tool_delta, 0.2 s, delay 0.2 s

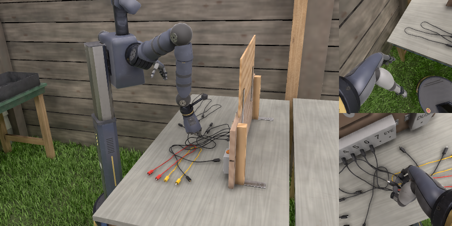R 103 715 1487, 7 69 72, 33 67 -67, 2, tips 18 35 106, 18 59 107, 6 45 62, -10 43 55, -22 42 50. L -106 636 2229, -10 90 -42, -82 -31 -49, 96, tips 15 12 123, 21 -106 124, 4 -106 125, -13 -107 122, -28 -104 102. Base. Camera 828, -2 38 92, 100 5 0

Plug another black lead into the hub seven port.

R544546502492535535498t501511494i502490495m500499500r500500501l500500501 L500499500 B500500500
